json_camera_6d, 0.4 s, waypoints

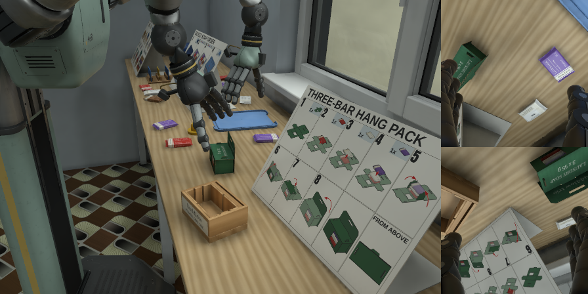R -17 -47 899, 40 81 43, 23 -55 80, 126, tips 0 -76 145, 23 74 147, 0 74 146, -23 74 147. L 77 -158 1131, -9 93 35, 70 -19 69, 126, tips 0 76 145, 23 -74 147, 0 -74 146, -23 -74 147. Base. Camera 515, 0 -90 -43
{"right": {"position": [-0.017, -0.047, 0.899], "rotation": [-0.885, 0.222, 0.410, 0.234, -0.549, 0.803], "gripper": 0.126, "thumb": [0.000, -0.076, 0.145], "index": [0.023, 0.074, 0.147], "middle": [0.000, 0.074, 0.146], "ring": [-0.023, 0.074, 0.147]}, "left": {"position": [0.077, -0.158, 1.131], "rotation": [-0.708, -0.303, 0.638, 0.701, -0.191, 0.687], "gripper": 0.126, "thumb": [0.000, 0.076, 0.145], "index": [0.023, -0.074, 0.147], "middle": [0.000, -0.074, 0.146], "ring": [-0.023, -0.074, 0.147]}, "base": [0.000, 0.000, 0.000]}

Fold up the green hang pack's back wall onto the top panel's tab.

{"done": true}
